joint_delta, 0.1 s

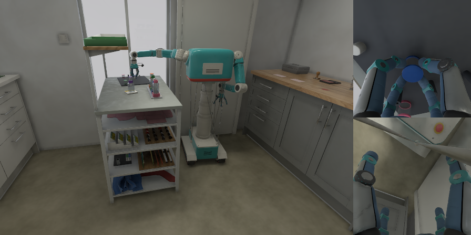R joints -34 7 -26 122 -6 -87 28, 131 -214 579, -1 0 -100, 98 -21 -1, 126, tips 0 -73 123, 72 0 123, 0 72 123, -72 0 123. L joints 81 46 112 82 91 89 107, 220 737 890, 0 0 -100, -77 -63 0, 31, tips 0 23 123, 22 0 123, 0 -21 123, -22 0 123. Torso joints 389. Base. Camera -1876 575 1356, 90 -13 -42, -13 -99 2

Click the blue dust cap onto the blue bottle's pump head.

L500500500500500500500481t500478489i472500483m500530482r530500482 B500500500
